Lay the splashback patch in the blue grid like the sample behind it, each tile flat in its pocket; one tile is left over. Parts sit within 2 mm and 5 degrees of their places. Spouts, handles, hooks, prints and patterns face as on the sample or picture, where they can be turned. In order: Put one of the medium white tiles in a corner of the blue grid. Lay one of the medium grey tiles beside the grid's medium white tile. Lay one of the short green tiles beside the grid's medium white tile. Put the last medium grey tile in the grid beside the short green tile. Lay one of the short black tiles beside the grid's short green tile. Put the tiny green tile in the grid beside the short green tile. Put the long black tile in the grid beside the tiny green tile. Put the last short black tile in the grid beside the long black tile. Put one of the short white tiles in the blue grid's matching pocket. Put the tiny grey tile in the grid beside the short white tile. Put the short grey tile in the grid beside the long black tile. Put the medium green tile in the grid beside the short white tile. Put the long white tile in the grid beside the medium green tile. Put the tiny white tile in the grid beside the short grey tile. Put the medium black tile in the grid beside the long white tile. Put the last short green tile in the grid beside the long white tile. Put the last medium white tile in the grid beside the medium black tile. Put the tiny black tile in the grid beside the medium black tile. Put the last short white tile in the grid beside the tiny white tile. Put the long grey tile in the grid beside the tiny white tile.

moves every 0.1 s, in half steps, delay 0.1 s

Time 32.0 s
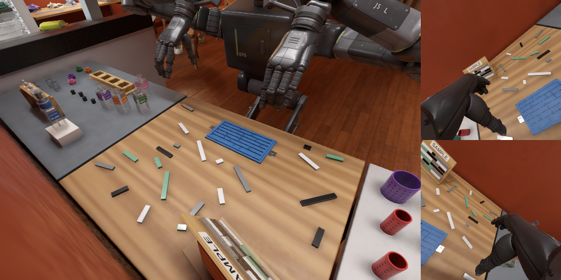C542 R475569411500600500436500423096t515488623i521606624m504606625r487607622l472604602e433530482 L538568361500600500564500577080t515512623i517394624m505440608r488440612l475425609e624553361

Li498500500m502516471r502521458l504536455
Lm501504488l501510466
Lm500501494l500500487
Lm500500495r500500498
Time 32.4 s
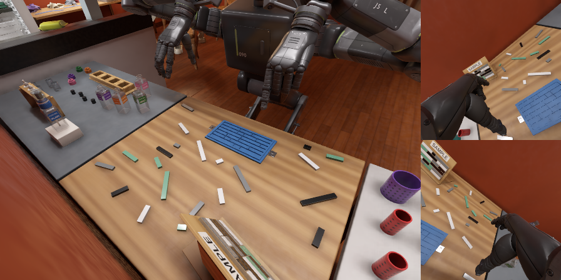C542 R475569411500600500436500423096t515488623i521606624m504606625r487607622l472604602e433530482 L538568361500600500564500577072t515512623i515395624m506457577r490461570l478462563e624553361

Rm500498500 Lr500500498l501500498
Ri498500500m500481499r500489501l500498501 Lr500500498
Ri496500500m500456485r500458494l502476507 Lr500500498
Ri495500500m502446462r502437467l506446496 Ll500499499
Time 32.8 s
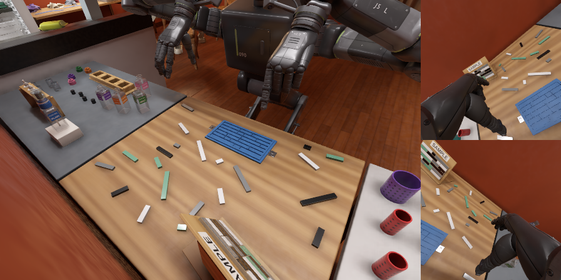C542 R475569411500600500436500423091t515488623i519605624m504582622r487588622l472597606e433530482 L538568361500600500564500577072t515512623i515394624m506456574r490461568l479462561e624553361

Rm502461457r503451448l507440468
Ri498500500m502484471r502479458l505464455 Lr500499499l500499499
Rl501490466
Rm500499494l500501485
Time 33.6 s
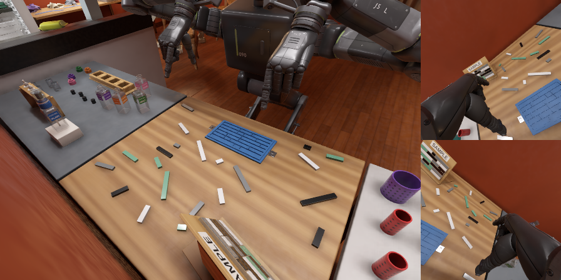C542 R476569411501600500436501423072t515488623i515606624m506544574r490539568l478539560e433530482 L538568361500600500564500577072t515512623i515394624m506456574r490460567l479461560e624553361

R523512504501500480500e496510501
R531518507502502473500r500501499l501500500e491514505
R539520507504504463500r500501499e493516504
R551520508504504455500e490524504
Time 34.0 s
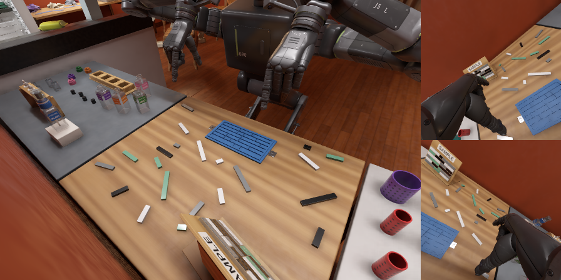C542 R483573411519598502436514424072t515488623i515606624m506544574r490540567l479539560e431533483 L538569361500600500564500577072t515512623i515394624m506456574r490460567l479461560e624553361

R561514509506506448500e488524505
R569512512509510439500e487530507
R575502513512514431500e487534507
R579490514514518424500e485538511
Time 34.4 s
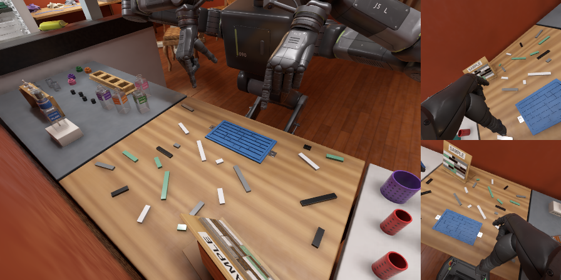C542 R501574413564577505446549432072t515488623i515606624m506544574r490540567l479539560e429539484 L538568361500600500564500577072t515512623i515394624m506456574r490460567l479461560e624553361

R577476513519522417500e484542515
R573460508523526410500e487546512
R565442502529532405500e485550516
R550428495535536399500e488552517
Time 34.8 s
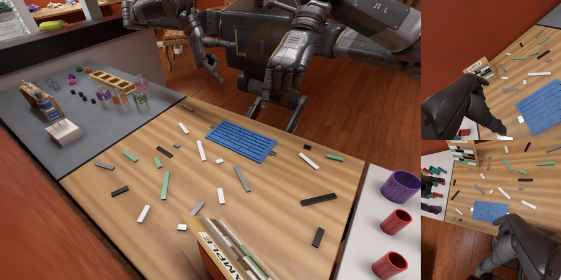C542 R515566414595532498472581449072t515488623i515606624m506544574r490540567l479539560e426547486 L538568361500600500564500577072t515512623i515394624m506456574r490460567l479461560e624553361

R530416486542540395500e488550522
R508414473551542393500e489550521
R487420466556542393500e492548521
R470436456566540392500e494546520
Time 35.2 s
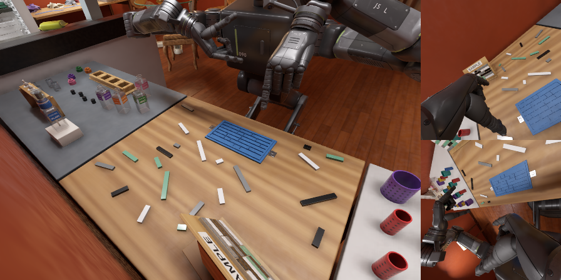C542 R518546407588465469530593480072t515488623i515606624m506544574r490540567l479539560e424557491 L538569361500600500564500577072t515512623i515394624m506456574r490460567l479461560e624553361

R461460452575538395500e497540514 L500496503
R454490445583538398500e498534510
R448510439590538400500e498524507
R444520437591540401500
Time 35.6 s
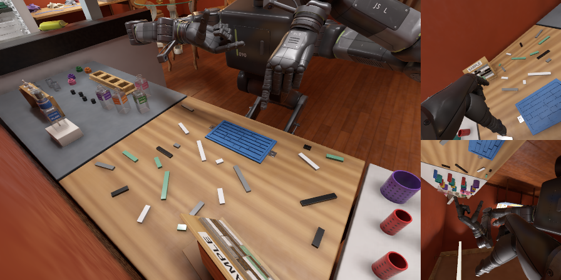C542 R505542392530453417590543508072t515488623i515606624m506544574r490540567l479539560e424563493 L538568361500600500564500577072t515512623i515394624m506456574r490460567l479461560e624553361

R441522437590540406500
R441518443584542408500
R444510451578544411500
R448510464572544413500e505466479
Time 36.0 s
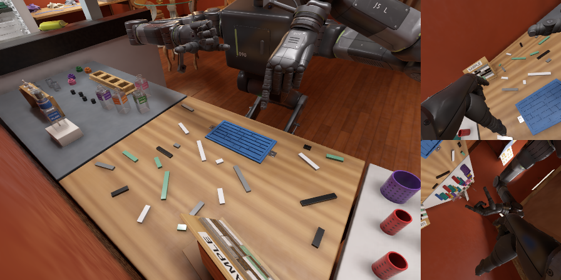C542 R492548380489498401598485490072t515488623i515606624m506544574r490540567l479539560e424560490 L538568361500600500564500577072t515512623i515394624m506456574r490460567l479461560e624553361

R453514478567546416500e506462480
R458520490562548417500e508460482
R465524503558550421500e508458485
R470530514555552427500e509462483
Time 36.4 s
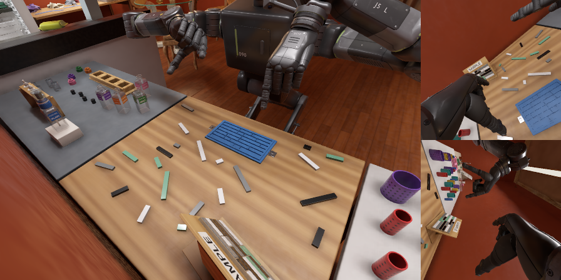C542 R483555378474553419566449445072t515488623i515606624m506544574r490540567l479539560e426552487 L538568361500600500564500577072t515512623i515394624m506456574r490460567l479461560e624552361

R475532526552556433500e511462482
R479530533547556439500e510462485
R484528542543556446500e512462486
R484526548540556452500e512466489
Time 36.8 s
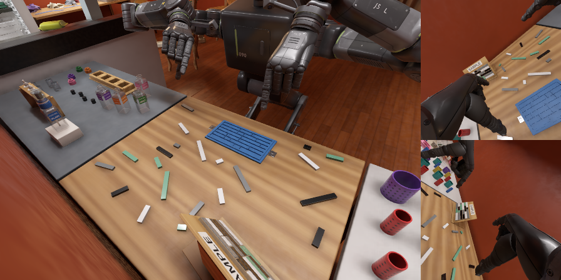C542 R478563385481586453514455412072t515488623i515606624m506544574r490540567l479539560e428545484 L538568361500600500564500577072t515512623i515394624m506456574r490460567l479461560e623553361

R490520551535554462500e510466490
R491518552532552467500e510470490
R491514552529548473500e513470491
R491508549525546480500
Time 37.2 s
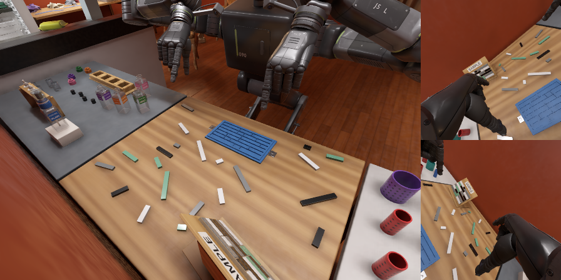C542 R477568396492598480471478407072t515488623i515606624m506544574r490540567l479539560e430538482 L538568361500600500564500577072t515512623i515394624m506456574r490460567l479461560e624553361

R493506548522542485500
R496502545519536488500
R494500541516530491500
R496500534513526493500
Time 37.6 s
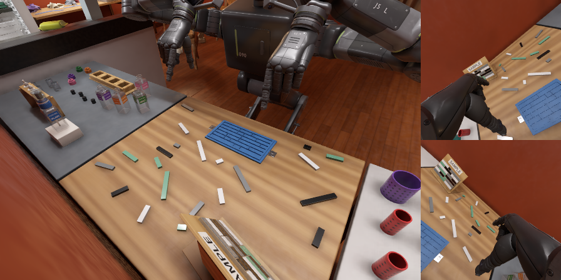C542 R476569406498600494446494416072t515488623i515606624m506544574r490540567l479539560e431535482 L538568361500600500564500577072t515512623i515394624m506456574r490460567l479461560e623553361

R496498528510522496500
R496498520507514499500
R498498513506508500500
R498498507503504500500
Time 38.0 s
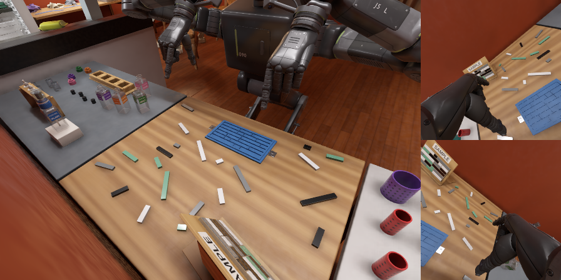C542 R475569410500600500436500423072t515488623i515606624m506544574r490540567l479539560e432533481 L538568361500600500564500577072t515512623i515394624m506456574r490460567l479461560e623553361

hold
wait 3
R501498504
R500496506
hold
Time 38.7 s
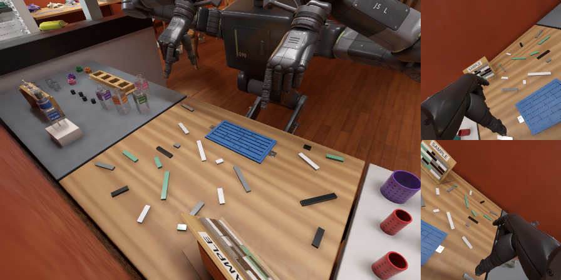C542 R476569410500600501436500423072t515488623i515606624m506544574r490540567l479539560e432532481 L538568361500600500564500577072t515512623i515394624m506456574r490460567l479461560e623553361

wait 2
R500500503
L500500503
R500500503e501492504 Le504492504
Re503486506 Le510486507
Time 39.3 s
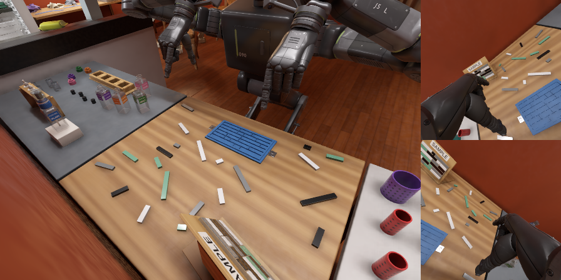C542 R475569411500600501436500423072t515488623i515606624m506544574r490540567l479539560e432532481 L538569361500600500564500577072t515512623i515394624m506456574r490460567l479461560e624552361

Re503484506 L500498503e511482509
R500502503e503486506 Le512480510
Re501482507 Le514476512
Re503480509 Le515472513
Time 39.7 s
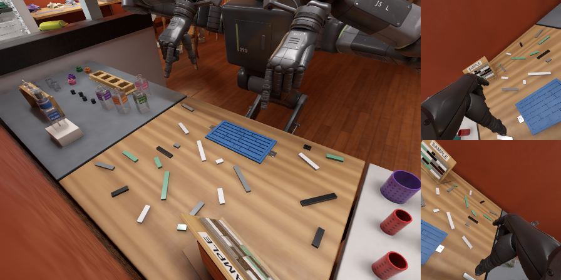C542 R475569411500600501436500424072t515488623i515606624m506544574r490540567l479539560e433528483 L538569361500600500564500577072t515512623i515394624m506456574r490460567l479461560e626548363

Re504478507 Le515470513
Re504476507 Le515466513
Re504476507 Le512468513
Re504474507 Le511468512
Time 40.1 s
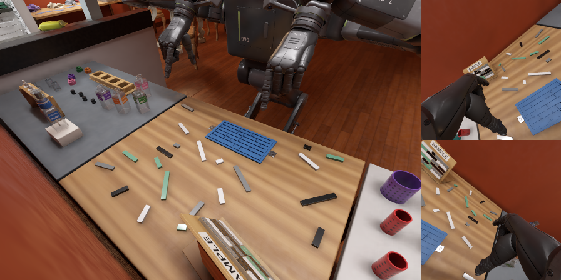C542 R475569411500600501436501423072t515488623i515606624m506544574r490540567l479539560e434523484 L538569361500600500564500577072t515512623i515394624m506456574r490460567l479461560e629541366

Re505476506 Le511468512
Re504476504 Le511466512
Re504476504 Le510466510
R500498503e504478504 L500496503e508470509
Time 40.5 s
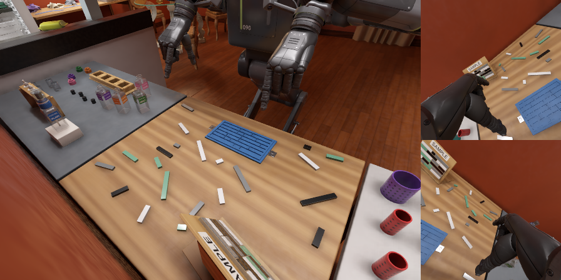C542 R475569411500600501436500423072t515488623i515606624m506544574r490540567l479539560e435518486 L538569361500600500564500577072t515512623i515394624m506456574r490460567l479461560e631534368

Re503480503 Le507474507
R500496503e503482503 Le505476506
Re503488500
Re501488501 Le503484503
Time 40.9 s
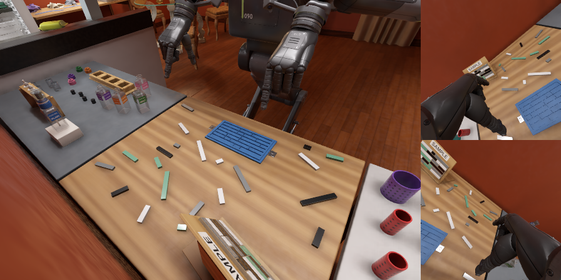C542 R475569411500600501436501423072t515488623i515606624m506544574r490540567l479539560e435514486 L538569361500600500564500577072t515512623i515394624m506456574r490460567l479461560e632530369

L500496503
hold
hold
hold
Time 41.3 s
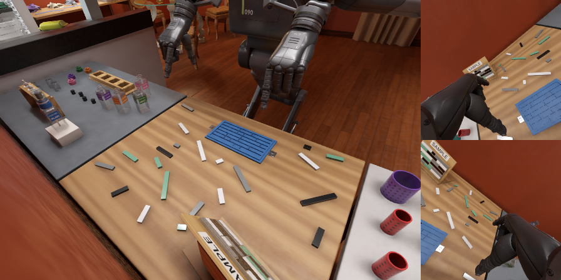C542 R475569411500600501436501423072t515488623i515606624m506544574r490540567l479539560e436514486 L538569361500600500564500577072t515512623i515394624m506456574r490460567l479461560e633528369

hold
R500496503
hold
B501501501
B507507509
B517518521
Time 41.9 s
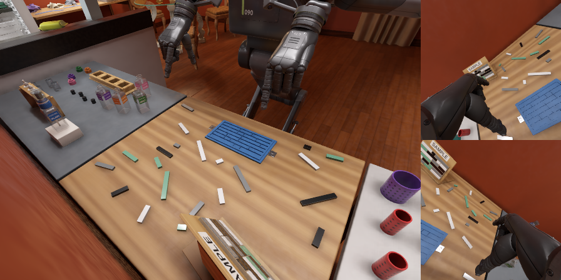C542 R476569410500600500436500423072t515488623i515606624m506544574r490540567l479539560e436514483 L539568361500600500564500577072t515512623i515394624m506456574r490460567l479461560e634528369

B527529534
B533537543
B537541548
B537541547
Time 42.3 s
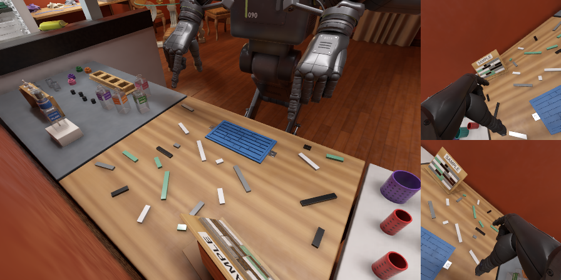C542 R487569384500600500445500417072t515488623i515606624m506544574r490540567l479539560e440514448 L555568342500600500555500583072t515512623i515394624m506456574r490460567l479461560e650528359

B532535541
B524526532
B513514518
hold
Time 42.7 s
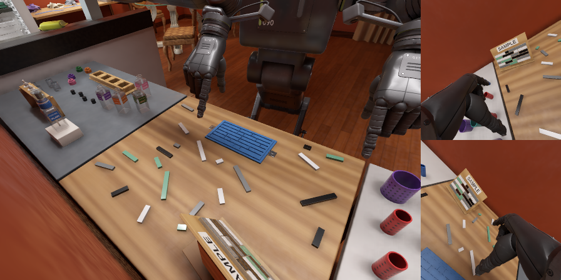C542 R502569356499600501455501411072t515488623i515606624m506544574r490540567l479539560e446513422 L574569322500600501545499589072t515512623i515394624m506456574r490460567l479461560e664528352

hold
hold
hold
hold
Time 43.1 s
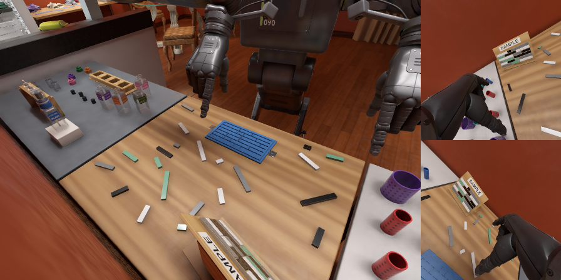C542 R501569359500600500455500411072t515488623i515606624m506544574r490540567l479539560e446513422 L573568325500600500545500589072t515512623i515394624m506456574r490460567l479461560e664528353

hold
hold
hold
hold
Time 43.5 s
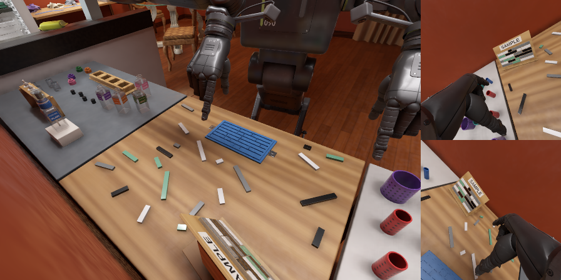C542 R502569357500600501455501411072t515488623i515606624m506544574r490540567l479539560e446514422 L574569323500600500545500589072t515512623i515394624m506456574r490460567l479461560e664528353

R489504502t500505501i500496501 L498502507500502500500t500495501i500504501
R477512502t500510502i500490502 L498510510500504500500t500490502i500510502
R456524503501498499500t500512501i500488501 L498524515500508500500t500488501i500512501
R436532505t500511499i500487495 L496534523500512500500t500489499i500513495
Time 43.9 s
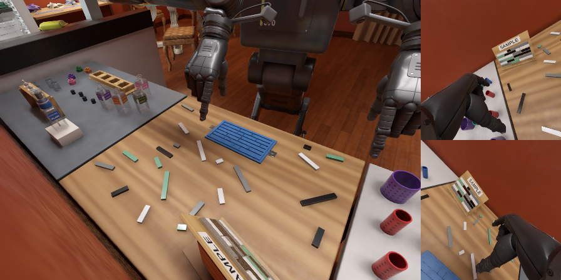C542 R499571357500600501455501411061t515495625i515598626m506544574r490540567l479539560e443516425 L574570324500600500547500588060t515505625i515402625m506456574r490460567l479461560e665529353

R415544505503496497500t500510494i500489491 L493544531500516500500t500490494i500511491
R399554506504496499500t499511488i500488484e465526568 L493554537499520499500t500489488i501512484
R395558505503496497500t501511484i501489487 L493558539500520500500t501489484i501511487
R394556503501496499500t501510488i501490493 L494558538500520500500t501490488i501510493
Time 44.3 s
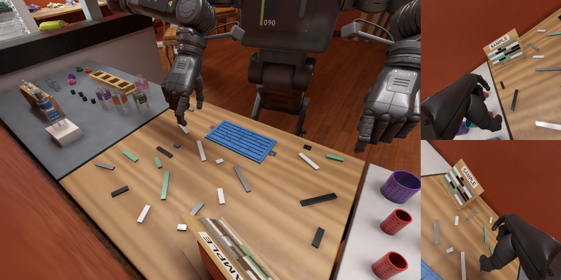C542 R481581358501600504457504410036t515511616i516579612m506544574r490540567l479539560e436521439 L573580330500600500557500582036t516489616i516421612m506456574r490460567l479461560e667532355

R395556505501496499500t501512493i501490498 L496556537500520500500t501488493i501510498
R395556505503496500500t501510498i501494500 L496558537500522500500t500490498i500506500
R395558505504498499500t501509499i501495499 L496558537499522501500t501491499i501505499
R394558503504498499500t500498500r500500499e493516531 L494558538500520500500t499502500r500500499l500500499
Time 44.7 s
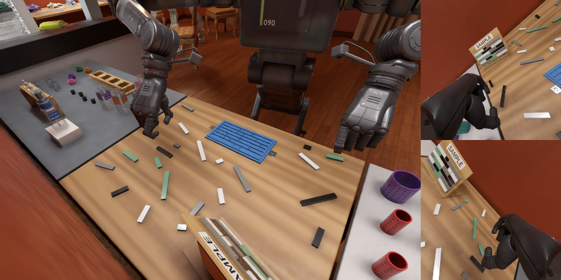C542 R459593359502600506460506408017t517524607i517569608m506544574r490540567l479539560e433527449 L572593338500600500569500572017t517476607i517431608m506456574r490460567l479461560e668536357

R395558502503496497500t500505498i502490496m500500498r500500497l500500498e495512524 L493558537500520500500t500495498i502510496m500500498r500500497l500500498
R397556503501496499500t500498500i500498500m501500500r500500499l500499500e498514510 L493558537500520500500t500502500i500502500m500500501r500500499l501500500
R395558505501496499500t500502500m500500501r500500501l500500501 L496560537500520500500t501498500m500500501r500500501l500500501
R397556503503496500500t501503499i500498500m500500501r500500501l500500501 L496556537499520501500t501498499i500501500m500500501r500500501l500500501
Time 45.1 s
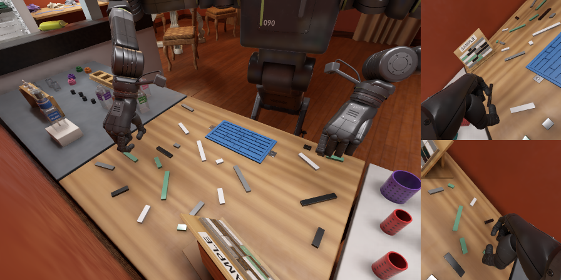C542 R437605360504600509462509408012t517526606i518563606m507544574r490540565l479539559e432530452 L571605345500600500579500562012t517474606i518437606m506457574r490460565l479461559e667541357

R399556503503496500500t501511496i502490495m500500497r500501498l500501498 L496556534500520500500t501489496i502510496m500500497r500499498l500500498
R408550501503496500500t500501500i500501500m499500500r500501500l501500500 L496552534500520500500t500499500i500500501m500500499r500500501l501500500
R422540501i499506503m500500501r500500501l500500501 L498540527500516500500t500502502i499495502m500500501r500500501e492512497
R439528502501498499500 L498530521500512500500l500500501
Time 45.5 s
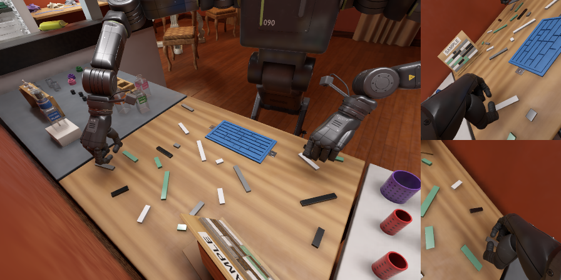C542 R417617360504599511465512407006t518532605i519561606m506544573r490541565l479539559e434536449 L570617352501600500587500550006t518469605i519439606m506456573r490460566l479461559e666545357

R459518503500498500500t500498501 L499518514500508500500
R476512503 L500514511501506501500
R490506501 L501508504
R497502500 L501504501
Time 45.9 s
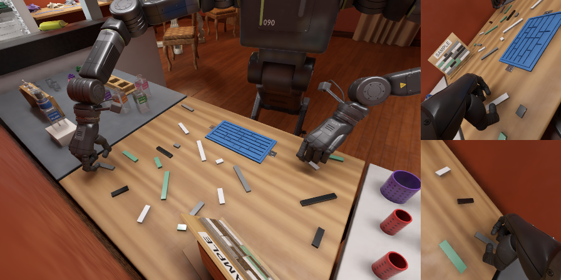C542 R409621361505599512466513407011t517529606i518566608m506544574r490540566l478539560e435539447 L570621355500600500589500545011t518471606i518435608m506456574r490460566l479461559e666546357

hold
hold
hold
hold
L501498501
